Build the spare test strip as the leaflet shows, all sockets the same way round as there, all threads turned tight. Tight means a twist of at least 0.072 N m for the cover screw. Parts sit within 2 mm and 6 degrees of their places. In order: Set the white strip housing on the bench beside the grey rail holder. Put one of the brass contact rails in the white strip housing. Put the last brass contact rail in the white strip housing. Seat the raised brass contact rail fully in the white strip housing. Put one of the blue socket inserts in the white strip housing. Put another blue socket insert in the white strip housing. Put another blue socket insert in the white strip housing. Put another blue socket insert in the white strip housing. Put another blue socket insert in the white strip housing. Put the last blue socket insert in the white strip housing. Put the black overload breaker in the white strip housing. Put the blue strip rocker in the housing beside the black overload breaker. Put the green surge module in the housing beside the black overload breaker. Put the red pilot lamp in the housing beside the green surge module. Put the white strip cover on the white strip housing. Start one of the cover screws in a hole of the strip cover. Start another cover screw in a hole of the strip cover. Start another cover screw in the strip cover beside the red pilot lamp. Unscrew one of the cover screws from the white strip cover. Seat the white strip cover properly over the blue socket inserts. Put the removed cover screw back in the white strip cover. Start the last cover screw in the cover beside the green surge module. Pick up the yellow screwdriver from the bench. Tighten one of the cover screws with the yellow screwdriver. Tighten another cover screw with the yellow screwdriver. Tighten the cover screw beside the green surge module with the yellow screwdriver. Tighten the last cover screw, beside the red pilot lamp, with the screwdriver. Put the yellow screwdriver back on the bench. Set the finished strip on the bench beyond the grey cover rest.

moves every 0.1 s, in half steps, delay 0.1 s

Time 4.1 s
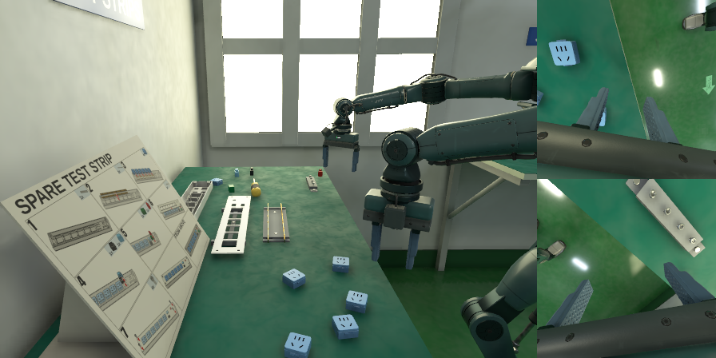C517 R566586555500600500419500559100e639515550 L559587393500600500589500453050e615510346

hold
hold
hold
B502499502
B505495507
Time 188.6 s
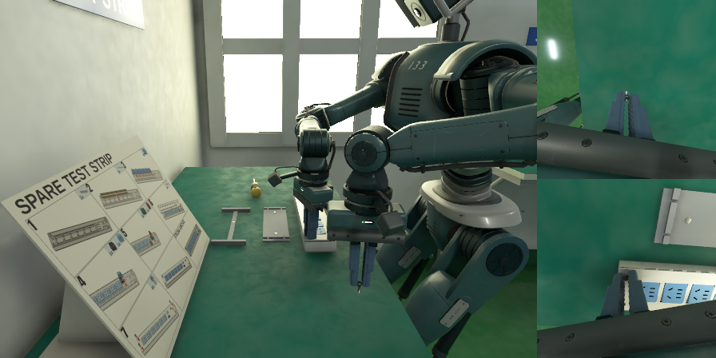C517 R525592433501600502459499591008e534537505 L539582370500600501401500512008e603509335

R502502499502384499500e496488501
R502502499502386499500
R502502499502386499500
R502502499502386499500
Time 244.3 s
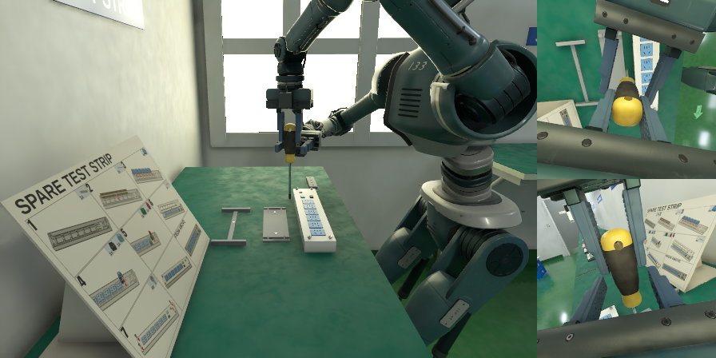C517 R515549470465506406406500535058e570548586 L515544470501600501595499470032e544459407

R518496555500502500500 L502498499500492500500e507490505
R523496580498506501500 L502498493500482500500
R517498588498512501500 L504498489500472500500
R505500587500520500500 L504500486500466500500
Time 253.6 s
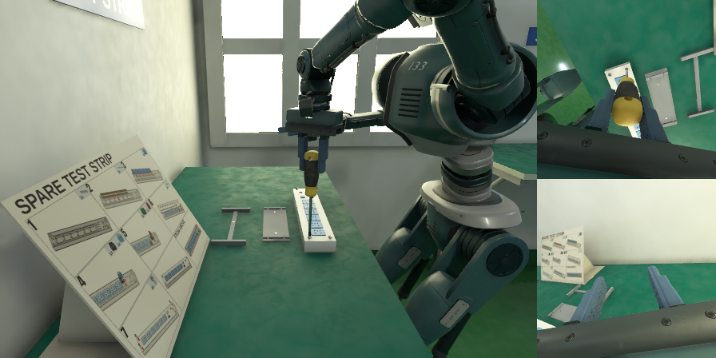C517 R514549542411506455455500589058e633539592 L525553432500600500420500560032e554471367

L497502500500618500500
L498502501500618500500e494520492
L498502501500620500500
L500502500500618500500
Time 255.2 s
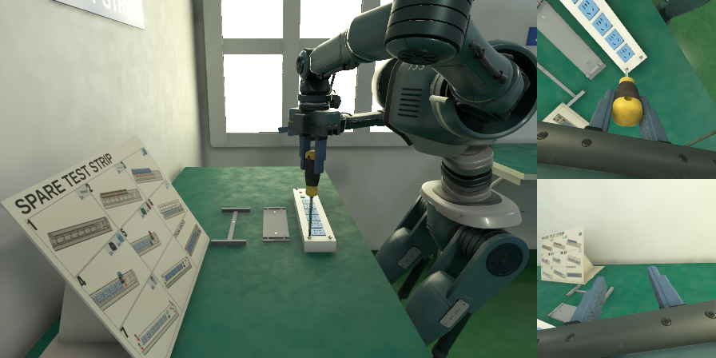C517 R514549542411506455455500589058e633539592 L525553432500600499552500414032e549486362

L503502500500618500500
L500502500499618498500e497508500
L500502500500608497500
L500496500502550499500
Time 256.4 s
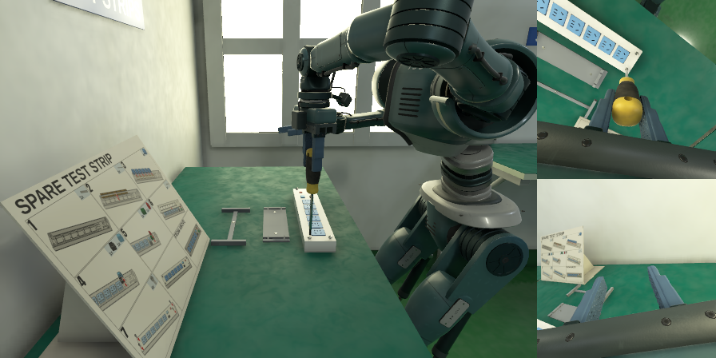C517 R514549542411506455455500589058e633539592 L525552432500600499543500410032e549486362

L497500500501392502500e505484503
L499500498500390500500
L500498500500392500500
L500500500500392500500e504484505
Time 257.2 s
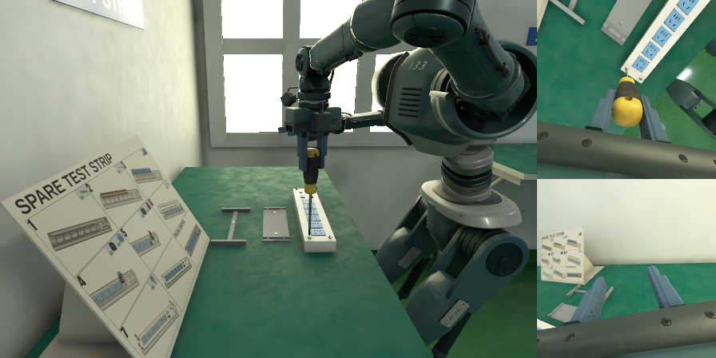C517 R514549542411506455455500589058e633539592 L525552432500600500587500549032e551480363

L500498500500392500500
L502500499500392500500e505482506
L502500499500390500500
L502500499500390500500
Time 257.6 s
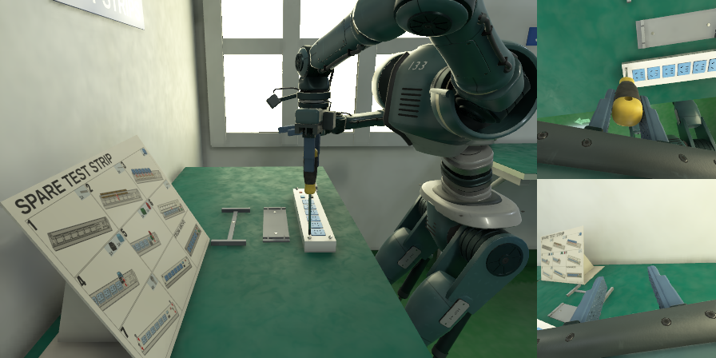C517 R514549542411506455455500589058e633539592 L525552432500600500525500597032e552476364

L500500500500390500500e508478509
L500500500500392500500
L501500502500396500500
L503506500500414500500
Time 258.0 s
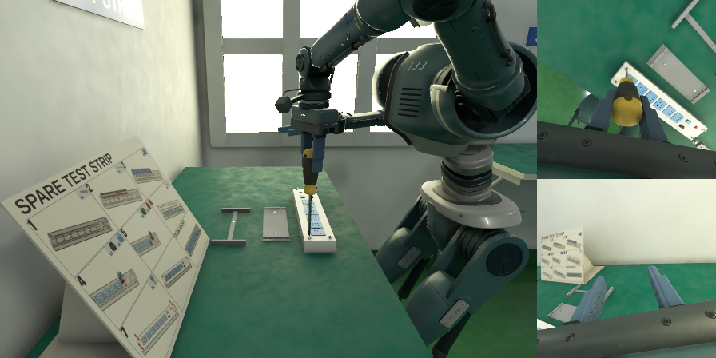C517 R514549542411506455455500589058e633540592 L525552432500600501446500584032e554472366

L500512500500438500500
L500508500500466500500
hold
hold
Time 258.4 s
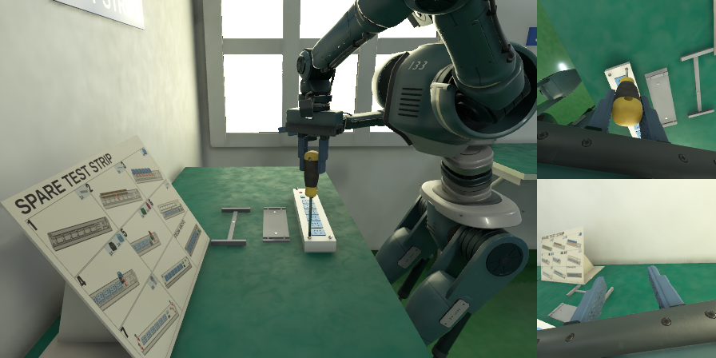C517 R514549542411506455455500589058e633539592 L525553432500600500413500550032e554470368

hold
L500502500500550500500e497506497
L500502500500600500500
L497502500502618499500
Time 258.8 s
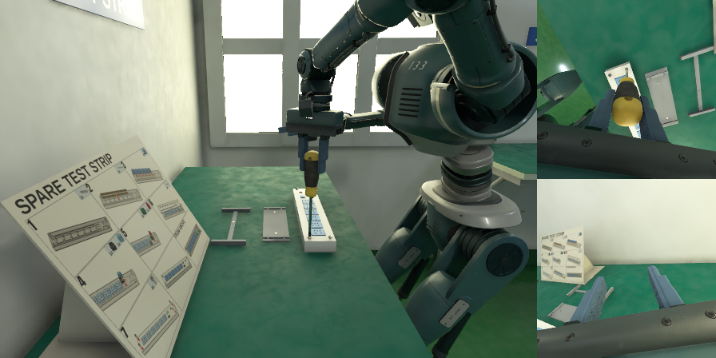C517 R514549542411506455455500589058e633540592 L525553432500600500420500561032e554470367

L497502500500618497500e492524491
L498502501500618500500
L501502502500620500500
L500502500500620500500e494520492
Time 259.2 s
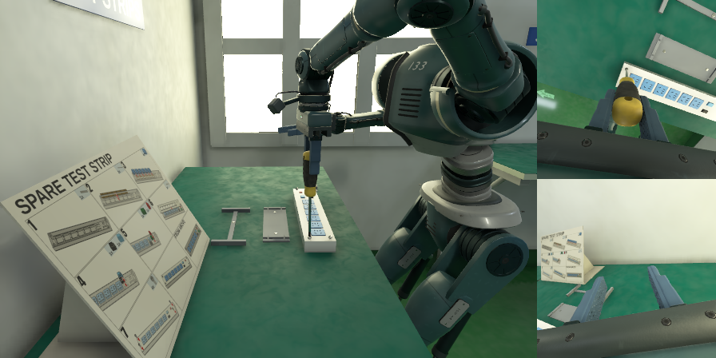C517 R514549542411506455455500589058e633540592 L525553432500600500496500600032e552475366

L500502500502620499500
L500502500502618499500e496518493
L498502501502618499500
L501502502502618499500
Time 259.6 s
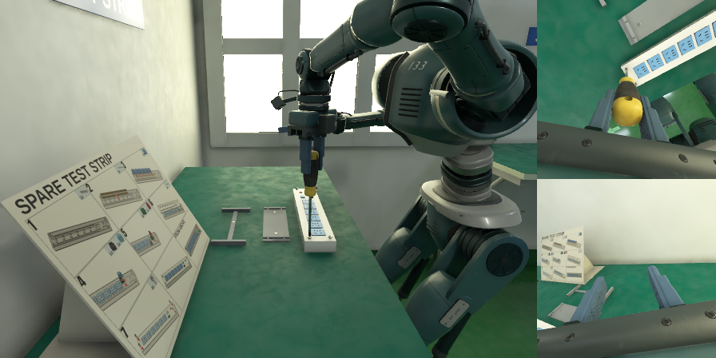C517 R514549542411506455455500589058e633539592 L525553432500600499575500566032e551479364

L501502502502618499500e496518493
L501502502502618499500
L501502502502618499500e497512497
L501502502502618499500
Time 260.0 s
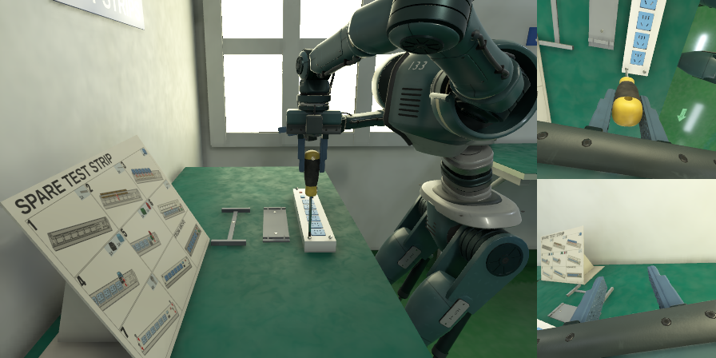C517 R514549542411506455455500589058e633539592 L525553432500600499599500484032e550483363

L503502500502620499500
L503502500502620499500e499516493
L503502500502612499500
L500502500502586499500
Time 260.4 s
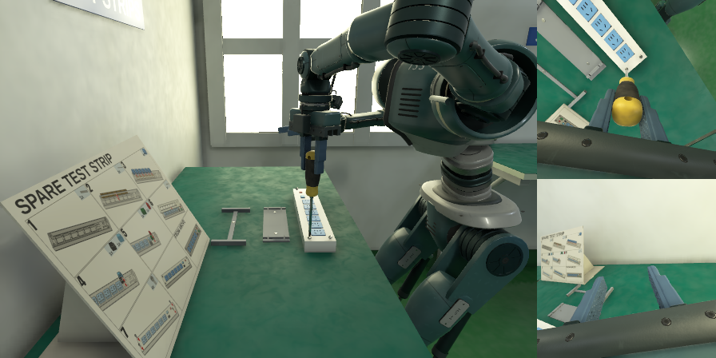C517 R514549542411506455455500589058e633539592 L525553432499600499550500413032e550486362

L500502500502556499500
L500502500502542499500e500502500
L501502502500540500500
L501502502500540500500
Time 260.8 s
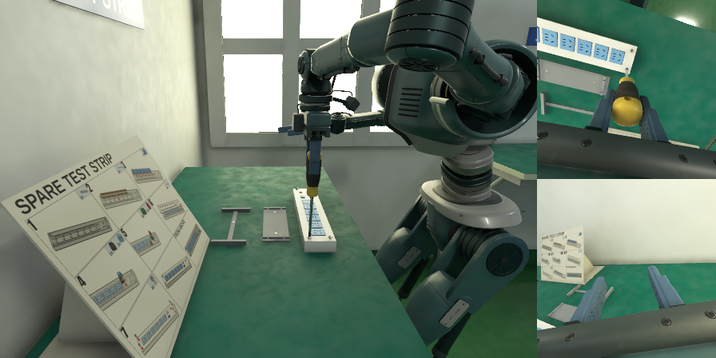C517 R514549542411506455455500589058e633539592 L525553432499600500502500400032e549488361

L500502500502544499500
L500502500500570497500
L500502500499590498500e499506498
L502496499500548500500
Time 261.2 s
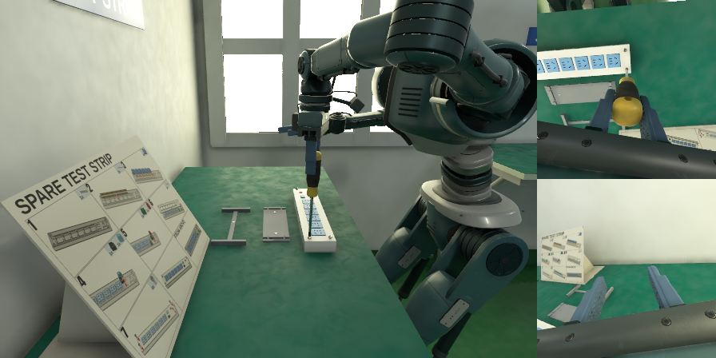C517 R514549542411506455455500589058e633540592 L525553432499600500463500407032e549489361

L502490499502486499500
L500490500502436499500
L498496501500404500500
L500500503500392500500e501482507
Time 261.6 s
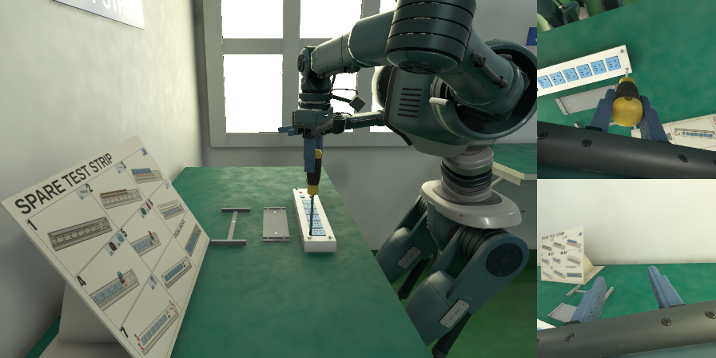C517 R514549542411506455455500589058e633539592 L525552432500600500463500407032e550489361

L498498501500392500500
L498498501500392500500
L500500500500390500500
L500500500500390500500e504484505
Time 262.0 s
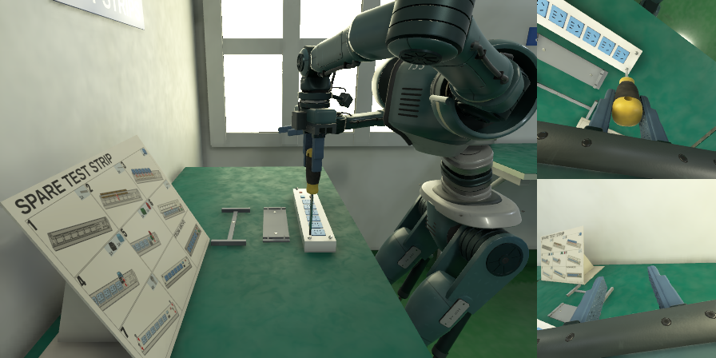C517 R514549542411506455455500589058e633539592 L525552432500600500541500409032e550486362

L500500500500392500500
L498498501500392500500
L499500498500392500500e504482505
L499500498500390500500
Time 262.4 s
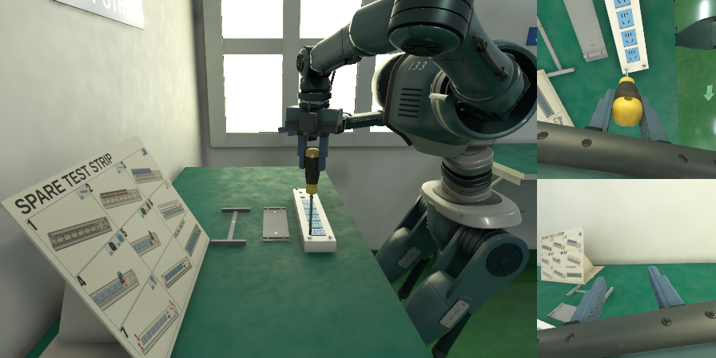C517 R514549542411506455455500589058e633539592 L525552432500600500595500468032e550483363

L500500500500390500500
L500498500500392500500
L500498500500392500500e507480505
L500500500500392500500
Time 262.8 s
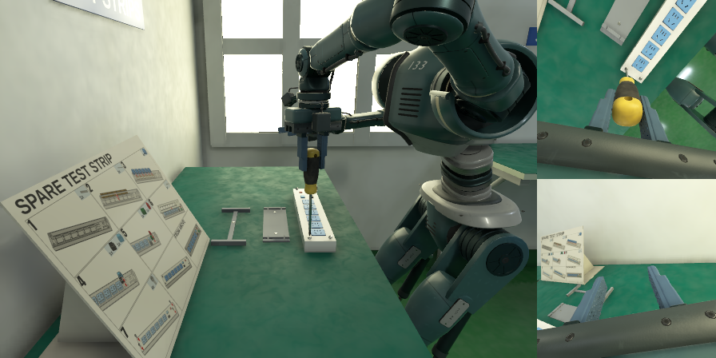C517 R514549542411506455455500589058e633540592 L525552432500600500588500547032e551480363

L500500497498390501500
L500500497500390500500e506480508
L502500499500392500500
L501498502500392500500
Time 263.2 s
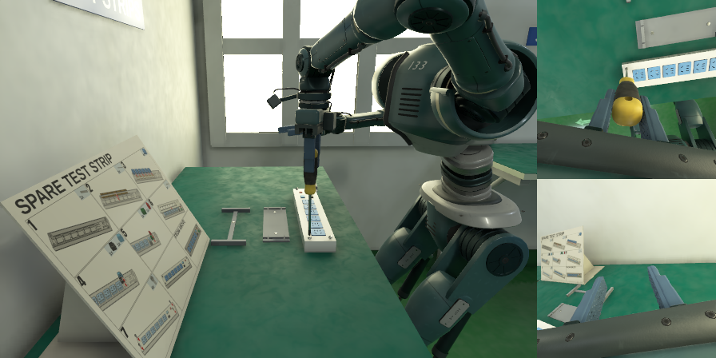C517 R514549542411506455455500589058e633539592 L525552432500600500526500597032e553475365

L500500500500390500500e508478509
L500500500500392500500
L502500499500396500500
L503506500500414500500
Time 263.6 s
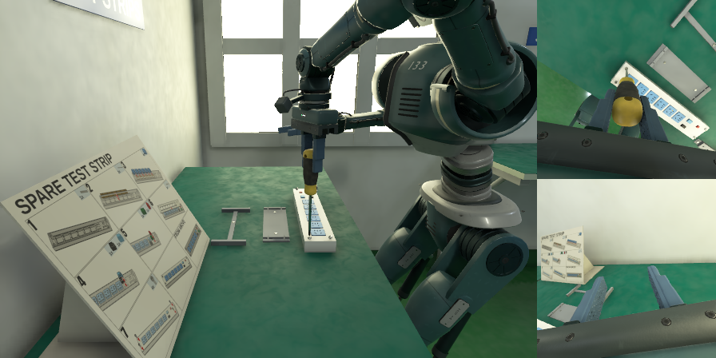C517 R514549542411506455455500589058e633540592 L525552432500600500448500585032e554471367

L500510500500438500500e494508500
L498508501500466500500e493516495
hold
hold
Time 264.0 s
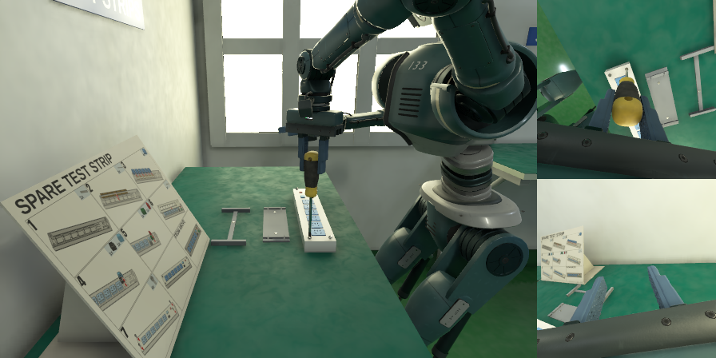C517 R514549542411506455455500589058e633539592 L525553432500600500414500552032e554471367

hold
L500502500500550500500
L500502500500600500500
L499502498502618499500e494522490
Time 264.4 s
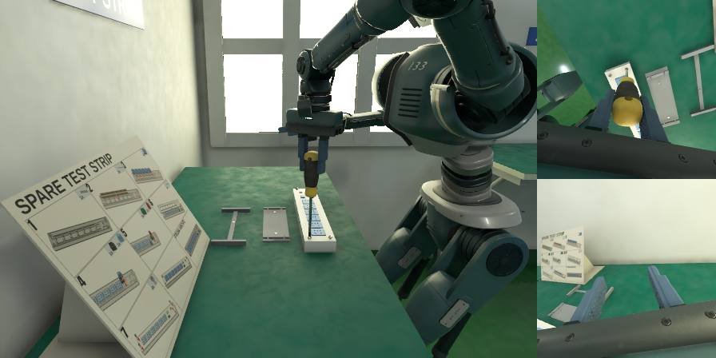C517 R514549542411506455455500589058e633539592 L525553432500600500421500562032e553472367

L499502498502614499500
L500502500500588500500
L500502500500558500500
L498502501500542500500
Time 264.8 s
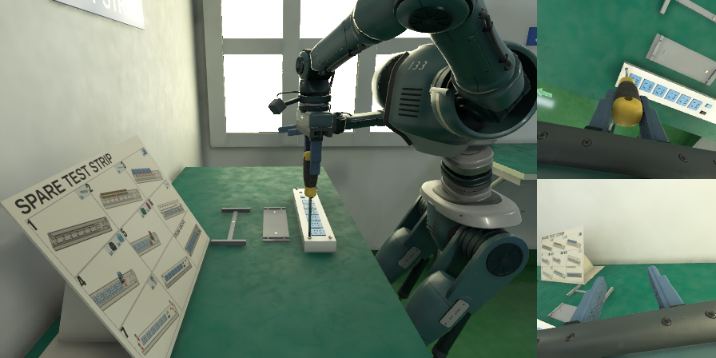C517 R514549542411506455455500589058e633539592 L525553432500600500488500599032e552476365

L498502501500540500500
L500502500500540500500
L500502500500546500500
L500502500500572500500e497508497
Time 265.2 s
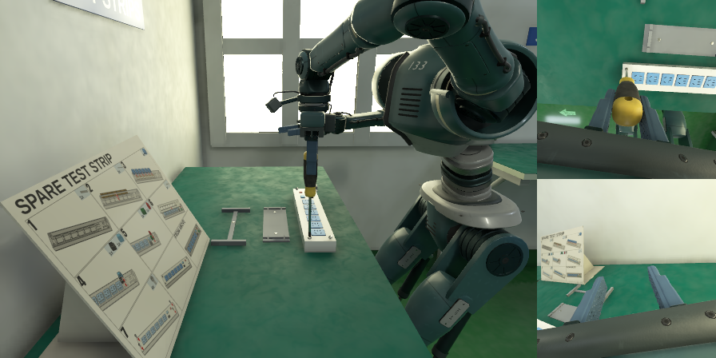C517 R514549542411506455455500589058e633540592 L525553432500600500519500598032e551478364

L498502501502600499500
L498502501502614499500e496514495
L501502502500618500500
L501502502501620502500
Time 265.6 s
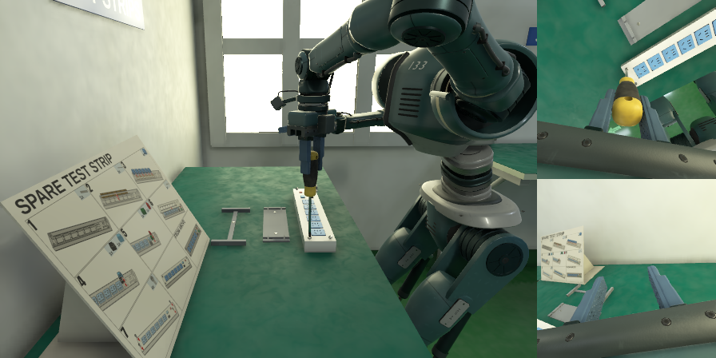C517 R514549542411506455455500589058e633539592 L525553432501600499576500565032e550481364

L501502502502618499500e498516494
L500502500502618499500
L501502502502618499500
L501502502502620499500e498514494
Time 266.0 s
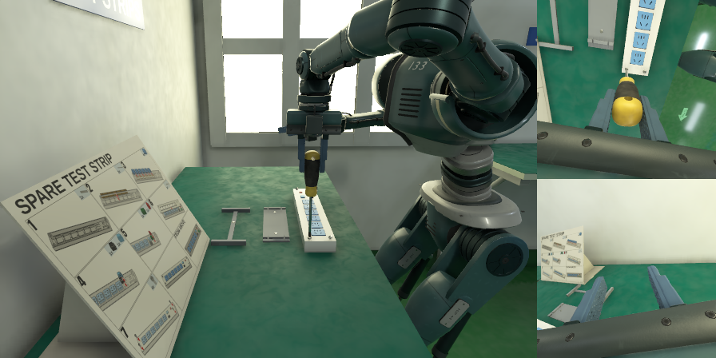C517 R514549542411506455455500589058e633540592 L525553432500600499598500482032e550484363

L501502502502618499500
L501502502502618499500
L503502500502618499500e500514494
L502502499502618499500
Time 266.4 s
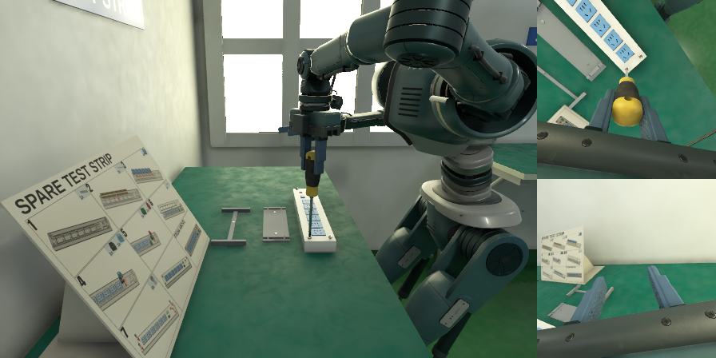C517 R514549542411506455455500589058e633540592 L525553432499600499548500412032e549487362

L502502499502620499500e500512497
L500502500499620498500
L501502502499606498500
L502496499502552499500
